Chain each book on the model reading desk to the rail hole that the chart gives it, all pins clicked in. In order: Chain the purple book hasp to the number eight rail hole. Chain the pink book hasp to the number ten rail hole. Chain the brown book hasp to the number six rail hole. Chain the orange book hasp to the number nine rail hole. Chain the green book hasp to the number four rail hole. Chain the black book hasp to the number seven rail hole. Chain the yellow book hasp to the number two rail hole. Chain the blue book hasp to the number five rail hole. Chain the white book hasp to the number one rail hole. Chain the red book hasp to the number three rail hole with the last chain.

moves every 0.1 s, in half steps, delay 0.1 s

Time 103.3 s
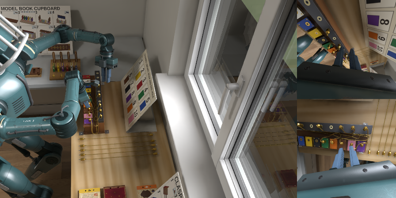C544 R451805542516597516543508410017e442746461 L471797582503594466586480453017e407767640

R523514364477512555500 L558470427540538461500
R523524361479512554500 L559484425537538461500
R523528358479512551500 L562494425536538462500
R523528361479510551500 L562498425537538464500
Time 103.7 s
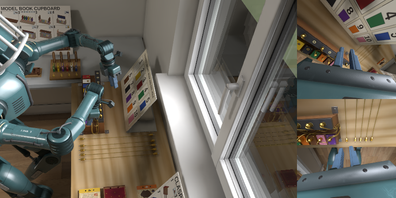C544 R456808514478598502532509406017e441751445 L484792566524597490562477425017e424764627

R518538376479510551500 L564498424537536464500
R512554400479510548500 L564498424536536462500
R505576437481510544500e506550527 L562498425535536464500
R499590469482508537500e510548553 L556498431533534465500e527482441
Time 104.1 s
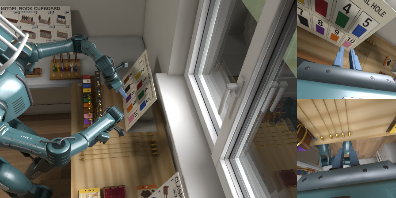C544 R459817490445583492522505402017e440759439 L497791550548588506534488407017e435761612

R499576490487506528500e507542556 L543498446525524474500
R497552497491504516500e503530543 L527498465517516482500
R497528500495502507500 L512502484
R500510500499500501500 L504500496
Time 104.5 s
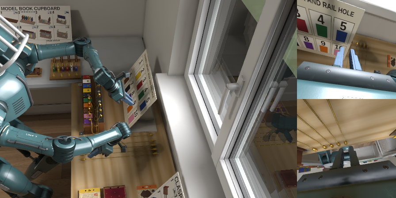C544 R458831488430571488517500401017e442768449 L505791540563577511517500401017e440758602

hold
R500500500 L501502501500500500500
hold
R497504500
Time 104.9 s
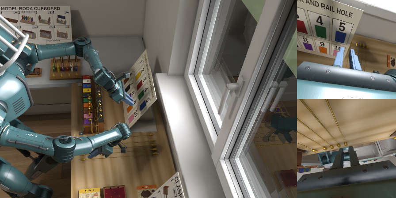C544 R458831488430571488517500401017e442769450 L506791540563577511517500401017e440758601

R492508500
R483516496
R478522496
R475526496
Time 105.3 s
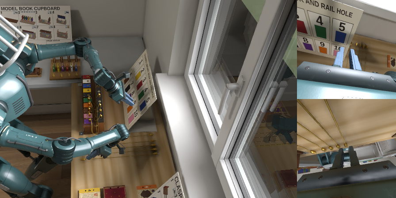C544 R456834488430571488517500402017e441769448 L506791540563577511517500401017e440758601

R476524497
R482518498
R489512497
R494506500
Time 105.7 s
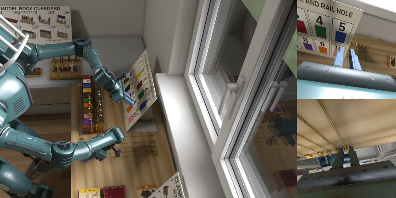C544 R451838487430571488517500401017e440771445 L506791540563577511517500401017e440758601

R497502500500500500483
R500500500
hold
hold
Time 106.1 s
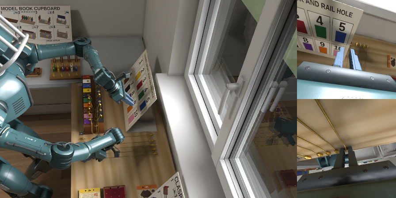C544 R451839487430571488517500401011e440772444 L506791540563577511517500401017e440758601

R500498500
R500494500
R499486501502498496500
R493476501505496485500
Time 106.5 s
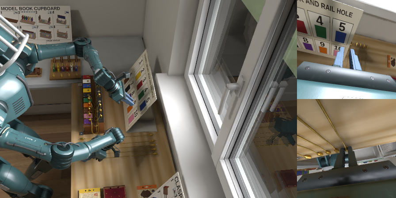C544 R451838487430571488517500402010e440772444 L506791540563577511517500401017e440758601

R486468499509492471500 L499500499
R479464500514486455500 L499508484
R474464501520480444500 L502516469500500497500
R470462503523478439500 L503532441
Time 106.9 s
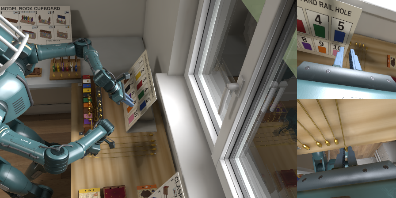C544 R448831487452587489526502403010e438764434 L506792538563577511517500401017e440758600

R469460504522478437500 L503546417500502497500
R470458505522478437500e460454434 L505554398502502496500
R470458505521478443500 L506556393500502494500
R476466506517482456500 L504558391500502494500
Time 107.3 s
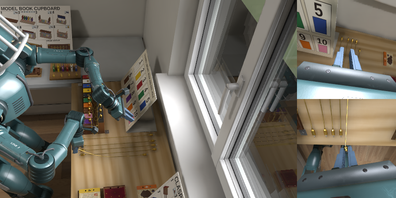C544 R442822488497600501542502410010e430753417 L507801520565575511516500401017e444762586

R484480503511490471500 L504562394500500494500
R494490503506496486500 L505564407499500493500
R497496500502498496500 L505570425500502492500
L506580459501504486500
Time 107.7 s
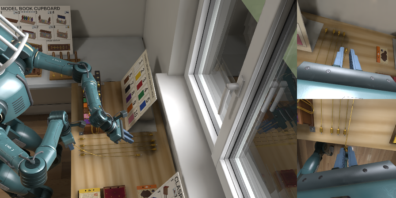C544 R439818489515598509549500413010e425751411 L508815499568572511516500401017e443769565

L505586490502504482500
L502574509502504485500
L501550510501502489500
L501526507
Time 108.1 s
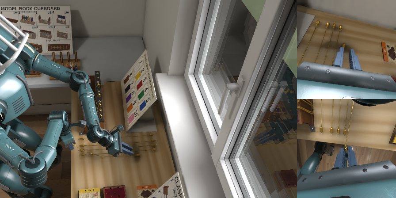C544 R439818489515598509549500413010e425750411 L509831497576564510513500401017e440778559

hold
hold
hold
L504502502
L510504505
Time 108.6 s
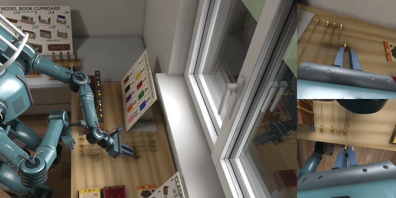C544 R439818489515598509549500413010e425750411 L509833498577563510513500401017e440780559

L518508508
L525512510
L528518507501500499500
L527520506
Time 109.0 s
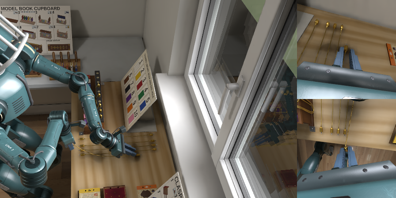C544 R439818489515598509549500413010e425750411 L513835499577563510514500401017e439780559

L520516504
L513510502
L506506500
L501502501500500500483
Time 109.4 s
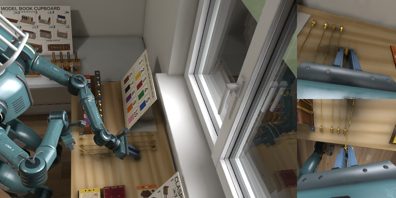C544 R439818489515598509549500413010e425750411 L517838500577562511513500401017e438782556

hold
hold
hold
R500498500
R500488500 L497494500
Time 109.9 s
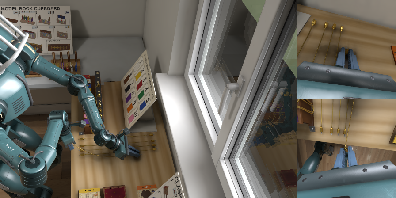C544 R439818489515598509549500413010e425750411 L517838500577563511513500401010e438782556

R501474501502498496500 L493484501499498501500
R501452501503498495500 L482462513493492507500
R504432502505498493500 L470444527486486515500
R505418503505498493500 L458426546479476522500e522462569
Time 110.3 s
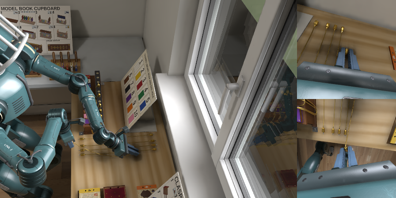C544 R439813489517598510550500413010e424748410 L515834501576564511516498401010e439780559

R505414503505498493500e481456490 L449416560473468530500e520458576
R503414503506496492500 L444408566468464534500
R505418503505496490500 L443406568467462535500
R511432506503498492500 L440408568467462535500
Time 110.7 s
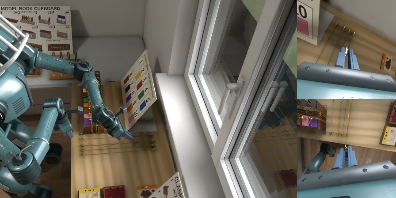C544 R440795490523596514551501414010e420740407 L505817512560579511537485408010e443773575

R522446510505498493500 L438412569467462535500
R532468512506496492500 L434426570465462536500
R540484515506498492500 L429440574467462538500e484486578
R544494517505498490500 L426454577465460539500e477474594
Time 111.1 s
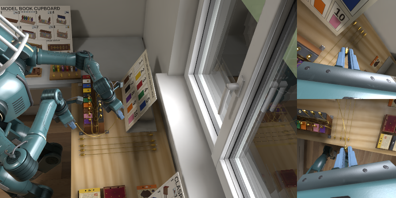C544 R444783491528594518553500415010e418736407 L492799526537593503565477427010e442769590

R546496518505498490500 L424458579464458538500e466462606
R546496518505498490500 L422460578463458539500e455470608
R546494518506496492500 L422460575463460539500
R543494518506496492500 L425464572463462539500
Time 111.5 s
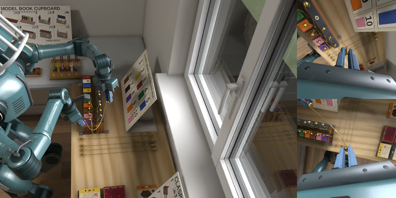C544 R454782495534592522554500416010e421737410 L476789542513598485588481456010e435763611

R540496515506498492500 L433466569467464535500
R529496511505500493500 L449472551474472528500
R519498507502500496500 L466480534483482520500
R511498503 L485492516
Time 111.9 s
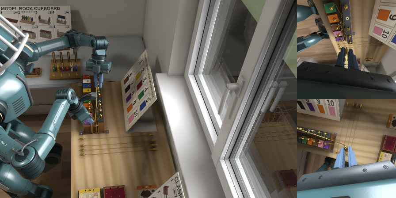C544 R462781498538589526556500417010e423738412 L462782556497593464598496482010e423765628

Re500496500 L495498507
L500500500499498501500
hold
L500500500500500500500
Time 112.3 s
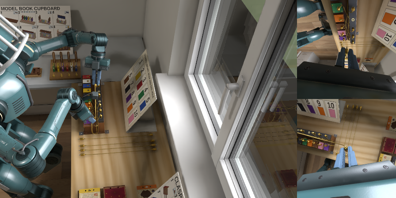C544 R463781499539588526556500417010e423738412 L460781558494592460599500486010e421765630

R500504500 L501502501
R500514506501500499500 L500516506494502500500
R498530515503498497500 L502534511486506502500
R497554527503498495500 L503558521476512506500
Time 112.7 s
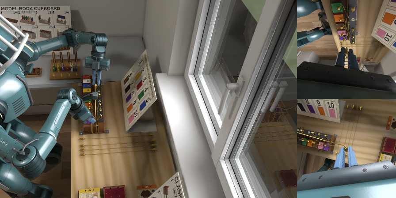C544 R463782499539588526556500417010e424738412 L460782558494591459599500486010e420766631

R498574540505500493500 L503574527468514507500
R494576559508500490500 L503568524470512505500
R487562579506500489500 L505550520479510503500
R482542600508500488500e551514586 L504528513
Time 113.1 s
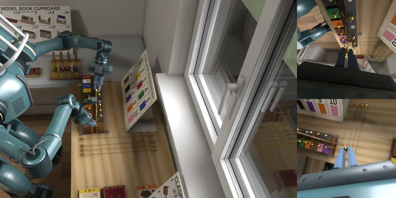C544 R462796508543585530557500418010e429745417 L461795563486581442597500477010e411775636

R477524618508500488500e552510609 L502514509e496498504
R473514629509500489500 L503506506500500500500
R473512632509500489500 L503504506
R473512632509500486500 L503506506
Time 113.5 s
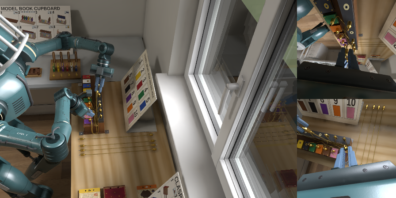C544 R458802531550580534557500418010e440748439 L461800565484578439597499474010e409776637

R473510632509500486500 L503506506
R475512628509500489500 L503506506
R475516622508500490500 L504508504
R477524606505500493500 L504514504
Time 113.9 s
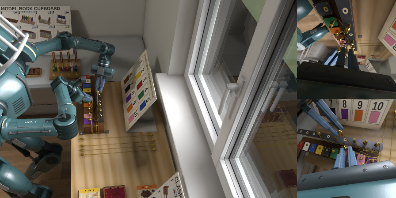C544 R452805559556573539557500418010e443752467 L462801566484578439597500474010e409776637

R478530587503500495500 L504522502
R486534559 L507528502
R488532535 L507532502
R491524516 L506526500
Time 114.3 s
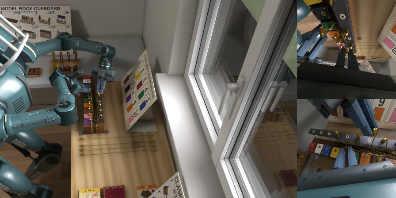C544 R448811578559570541556500417010e439757486 L463805567484578439597500474010e409778637

R493516507 L503518500
R499508501
L500504500
hold
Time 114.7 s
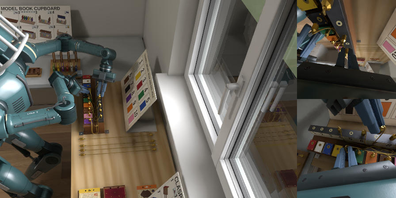C544 R446815580559569541557500418010e438759489 L464809567484578439597500474010e408779636

hold
R501508499499500501500 L500506500499500501500
R501514499498500504500 L501514499
R500516500498500504500 L501514499497500500500
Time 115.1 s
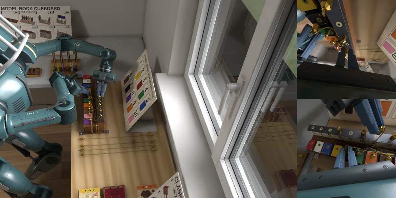C544 R447816580559570540557500418010e438759489 L464810567484578439597500475010e408780636

R500512500 L499512499
R500512500 L499512499
R500516500 L500516500
R500520500 L500520500
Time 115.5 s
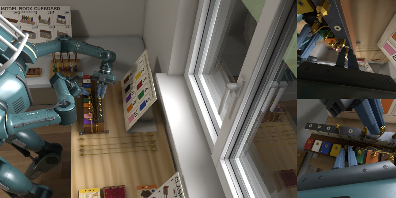C544 R447818580558571540557500418010e437761489 L464813567484577438597499475010e408781636

R500524500 L500522500501500501500
R500524500 L500522500
hold
hold
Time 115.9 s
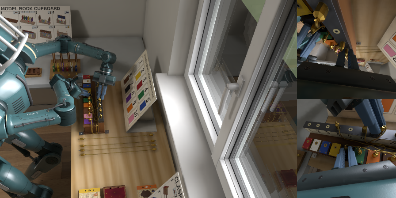C544 R446820580559570541557500418010e437762489 L464814567484577438597499475010e408781636

hold
R501508499e500510497 L500506500
R500504497497500503510 L500502500501500501510
R500502497497500503507 L500500500500500500507
hold
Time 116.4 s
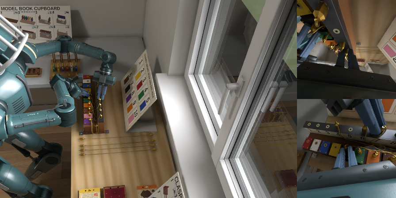C544 R446820580558570541557500418011e437763489 L464814567484577438597500475014e408781636

L499502501
L499500501
R496492498 L500494506
R493482493499500501500 L502482509501502499500
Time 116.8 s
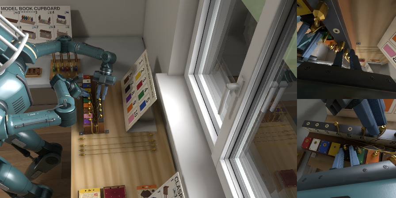C544 R446820580558571540557500418017e437763489 L464814567484577438597500475017e408781636

R493466477495502510500 L509466510506504495500
R495456456492506521500 L515454505511510488500
R507454427485510537500 L526450493521520478500
R516458407479512554500 L535450482529528469500
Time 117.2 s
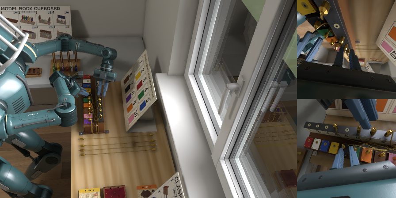C544 R445814575553576536555501416017e439759485 L465808569485580442596497471017e410779636

R523460394475512562500 L543452473533532462500
R522464386474512564500 L543452470536534459500
R521480376476512560500 L546454470538536458500
R523498369477512558500 L548460470538536458500
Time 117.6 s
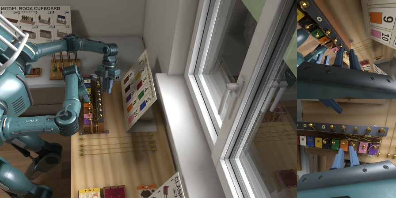C544 R449805554520596518545508411017e443754469 L474798564497593464584483448017e422772628

R524516363479512554500 L550474469536534459500
R523524358479512551500 L551486470535534461500
R523526355478512550500 L554494470535534461500e527476465
R523528358478512550500e492510443 L555496472535532461500e523474469
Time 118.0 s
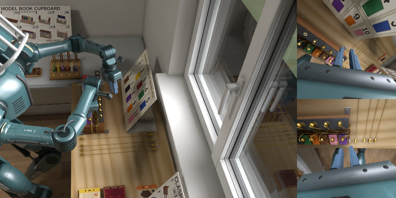C544 R454807525482598503533509406017e443758452 L484792557519597488561479424017e431766618

R519538375478510550500e493496466 L555498472533532462500e522480467
R514550399480510547500e500500494 L554498470533532462500
R506572435482510543500e503524521 L553498469530532462500
R500588467484510539500e506550551 L548496470530530465500
